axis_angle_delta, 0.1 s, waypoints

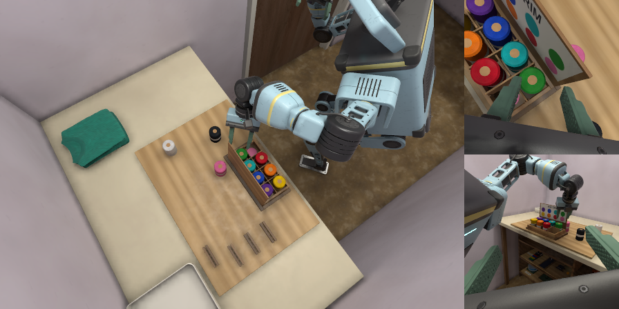R 371 -61 243, -12 99 2, 95 11 28, 110. L 437 514 139, -9 53 -84, 98 17 0, 52. Base. Camera 336 867 1051, 11 -31 -94, -93 -38 1

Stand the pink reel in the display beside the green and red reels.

right position: 0.1 0.0 0.0; rotation: -0.33 -0.83 0.45 0.2
left position: 3.8 -0.8 2.5; rotation: 0.00 0.01 1.00 11.6
base: 0.0 0.0 0.0
